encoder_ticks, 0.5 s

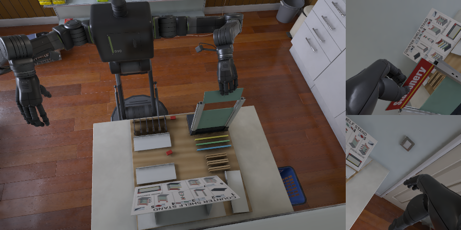R joints 104 53 -58 99 -103 104 -139, 471 -281 1278, 0 0 -100, 100 0 0, 96, tips 15 -12 123, 21 106 124, 4 106 125, -13 107 122, -28 104 102. L joints 127 87 -96 119 77 -71 15, 430 407 1209, 30 21 -93, -93 26 -24, 0, tips 16 -40 124, 21 -54 126, 5 -51 126, -13 -47 122, -28 -49 109. Torso joints 337. Base. Camera 930 76 1981, -47 11 -88, 15 99 4
3231,2648,1383,3173,881,3228,462,96,15,-12,123,21,106,124,4,106,125,-13,107,122,-28,104,102,3489,3039,957,3403,2922,1246,2217,0,16,-40,124,21,-54,126,5,-51,126,-13,-47,122,-28,-49,109,337,0,0,2048

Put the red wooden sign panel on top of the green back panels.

3231,2648,1383,3172,881,3228,462,96,15,-12,123,21,106,124,4,106,125,-13,107,122,-28,104,102,3475,2934,958,3271,3012,1144,2169,0,14,-52,120,20,-44,122,5,-47,123,-13,-45,121,-27,-49,109,337,0,0,2048
